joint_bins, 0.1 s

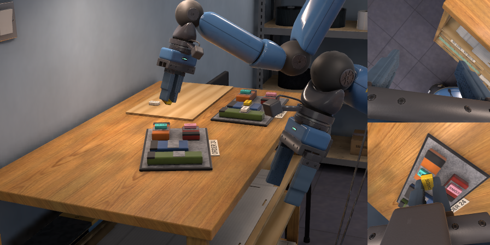R joints 9 21 100 9 -103 63, 598 -268 109, 32 10 -94, -88 -33 -33, 17. L joints 10 10 109 4 -96 160, 557 287 78, 39 1 -92, -17 -98 -8, 94. Torso joints 711. Base. Camera 1029 1104 512, -31 -90 -31, -94 33 -2

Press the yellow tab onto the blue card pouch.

124 130 124 132 128 147 24 128 128 128 128 128 128 255 128 128 128 128
